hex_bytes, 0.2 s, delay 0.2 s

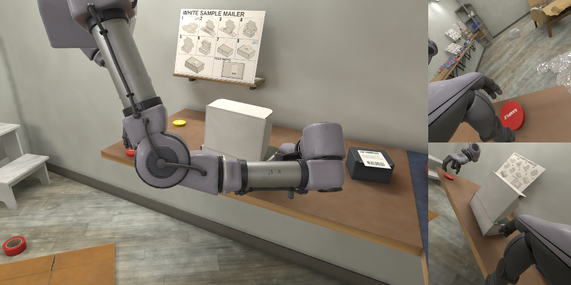R 193 409 666, -1 98 21, -8 -21 98, 96, tips 15 -12 123, 26 106 124, 5 106 125, -11 40 66, -27 38 60. L -301 472 1024, 0 100 0, 10 0 100, 73, tips 15 -3 124, 24 -91 125, 5 -91 125, -11 -40 66, -27 -37 59. Base. Camera 1350, 1 42 91, 100 -2 0

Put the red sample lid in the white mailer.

8008008008008008000008008008008008008008008008008008008008008008008048079128008008002DC800800800800800800800800800800800800800800800800800800
